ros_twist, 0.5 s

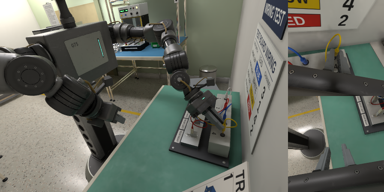R 464 -217 988, -5 57 -82, 100 9 0, 30. L 769 -34 916, 78 -23 -59, -29 -96 0, 10. Base. Camera 799 -474 1309, -53 67 -52, 83 53 -15

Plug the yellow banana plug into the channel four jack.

right_twist: {linear: {x: 0.000, y: 0.000, z: 0.000}, angular: {x: 0.00, y: 0.00, z: 0.00}}
right_gripper: {position: 0.030}
left_twist: {linear: {x: -0.003, y: 0.000, z: -0.023}, angular: {x: 0.00, y: 0.00, z: 0.00}}
left_gripper: {position: 0.000}
cmd_vel: {linear: {x: 0.000, y: 0.000}, angular: {z: 0.000}}
